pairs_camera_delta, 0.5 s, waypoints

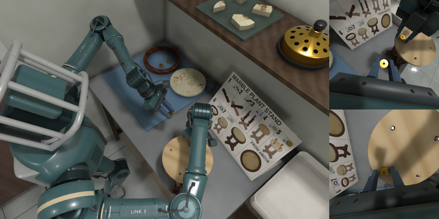R 122 128 932, 0 57 82, -74 56 -38, 35. L 22 15 959, 61 63 49, -37 77 -52, 23. Base. Camera 1073, -1 -56 -83

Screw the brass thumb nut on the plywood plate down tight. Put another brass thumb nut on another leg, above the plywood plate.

R: position x=+0 y=-14 z=-22 rotation rx=-0.1 ry=-0.6 rz=-3.6 grip=+3 | L: position x=+0 y=+0 z=+0 grip=-23 | base forward=+0 left=+0 turn_left=+0.0
